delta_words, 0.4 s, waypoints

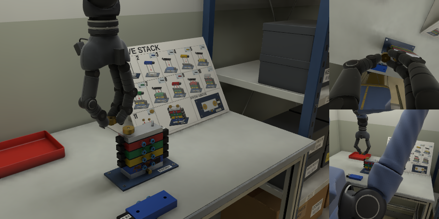R -121 255 625, 0 100 0, 61 0 79, 13, tips 0 -18 176, 15 19 178, -15 17 178. Base. Camera 427, 0 36 93, 100 0 0

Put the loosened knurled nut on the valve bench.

R left 42 down 30 near 33 cw 39 close 13t500519492i500484494m500484494 B500500500
